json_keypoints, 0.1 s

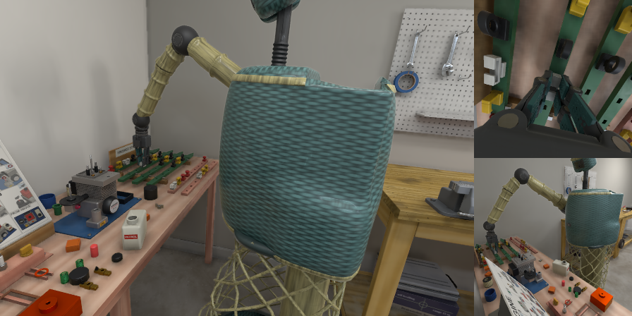R 819 -261 67, 1 -1 -100, -98 -21 -1, 15. Base. Camera -151 749 529, 36 -88 -29, -91 -40 7
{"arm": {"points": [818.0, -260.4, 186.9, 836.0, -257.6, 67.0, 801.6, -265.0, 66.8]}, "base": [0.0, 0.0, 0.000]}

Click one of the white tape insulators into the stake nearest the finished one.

{"arm": {"points": [818.1, -260.5, 178.6, 835.5, -258.0, 58.7, 802.5, -265.0, 58.5]}}
